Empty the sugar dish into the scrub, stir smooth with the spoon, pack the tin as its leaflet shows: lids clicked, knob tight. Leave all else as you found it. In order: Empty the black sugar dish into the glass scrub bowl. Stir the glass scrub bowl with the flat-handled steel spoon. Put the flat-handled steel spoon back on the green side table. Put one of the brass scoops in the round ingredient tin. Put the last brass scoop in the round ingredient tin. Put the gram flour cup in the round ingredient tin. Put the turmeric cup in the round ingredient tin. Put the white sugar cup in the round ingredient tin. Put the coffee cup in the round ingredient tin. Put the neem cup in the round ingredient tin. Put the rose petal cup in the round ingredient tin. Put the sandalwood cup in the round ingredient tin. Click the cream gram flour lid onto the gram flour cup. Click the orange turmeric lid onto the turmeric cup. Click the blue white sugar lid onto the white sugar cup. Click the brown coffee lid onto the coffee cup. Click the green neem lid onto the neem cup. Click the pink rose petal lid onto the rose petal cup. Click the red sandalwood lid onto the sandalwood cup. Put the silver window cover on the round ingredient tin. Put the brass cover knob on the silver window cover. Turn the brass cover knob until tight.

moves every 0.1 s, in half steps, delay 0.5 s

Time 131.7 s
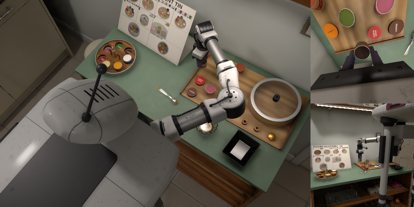C564 R530806454501600500442500419043e547740365

R388500531500478502500
R391500536500480502500
R392500542502480500500
R392500546502478500500
R395500549500478500500
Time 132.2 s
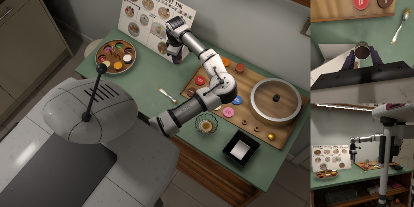C564 R500805459500600500458500409043e541738378

R397502553500480500500
R398504555500480500500
R400508556502480500500
R403518554502480500500
R411532551502482500500
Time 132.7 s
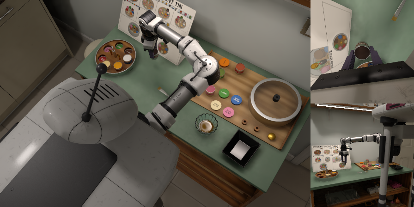C564 R471805470500600500476500403043e528739397

R438546535500488500500
R467550519502492500500
R489534506
R498512502
hold
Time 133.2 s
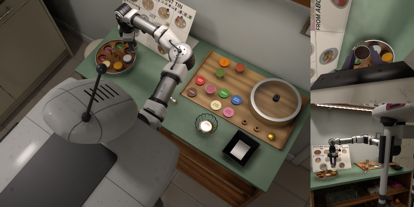C564 R445807485500600500494500400043e506742416

hold
R500502500
R500506502
R500512502
R500518500
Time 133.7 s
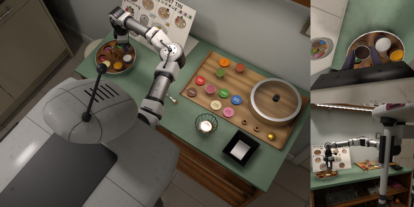C564 R438816488500600500499500400043e497748421

R500518498
R500516500500500500510
R500510500500500500507
hold
hold
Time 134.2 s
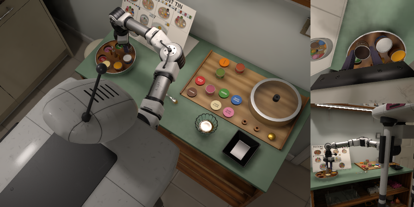C564 R438817489500600500499500400043e497749421

R502494500
R507466497
R517436493500500500503
R544428476500498500500
R573442459
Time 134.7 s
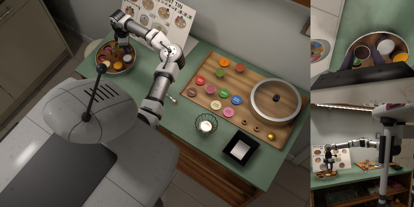C564 R438820488500600500499500400050e497750421

R593464447498496500500
R598478444
R598490444498496500500
R600496444500494500500
R602500445500494502500e579504423
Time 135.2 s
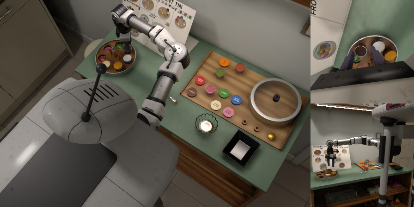C564 R444808485500600501500501400050e501745418

R603500447498496502500e568506425
R605500451498496500500
R604500455498496500500
R606500458498496500500
R607500462498494500500
